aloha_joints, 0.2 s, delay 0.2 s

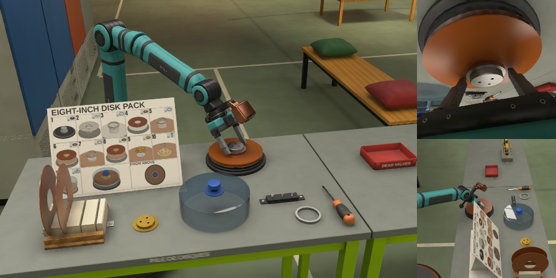R joints -60 -1 110 0 35 0, 413 608 58, 29 51 -81, -86 50 0, 86. Base. Camera 1765 792 814, -86 -18 -47, -19 98 -3
[-1.047, -0.016, 1.915, -0.005, 0.615, 0.006, 0.78, 0.000, 0.000, 0.000]

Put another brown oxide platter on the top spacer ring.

[-1.034, -0.028, 1.870, 0.009, 0.683, -0.003, 0.78, 0.000, 0.000, 0.000]
